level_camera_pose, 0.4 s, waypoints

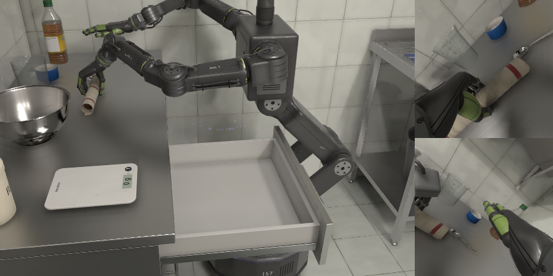R -412 541 1638, -46 89 -3, -88 -46 -9, 29, tips 56 104 74, 27 143 97, 4 153 102, -18 145 97, -40 123 85. L -437 645 1434, -3 100 -2, 100 2 -7, 29, tips 17 -22 125, 21 -68 126, 4 -66 125, -13 -64 122, -28 -62 110. Base. Camera 1572, 0 51 86, 100 1 0
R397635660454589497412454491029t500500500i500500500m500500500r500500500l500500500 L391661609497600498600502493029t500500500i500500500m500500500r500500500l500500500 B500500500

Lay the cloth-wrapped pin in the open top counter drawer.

Rr500501500 L397651608497600498600502493015t500484497i500510498m500504499r500504499l500501500
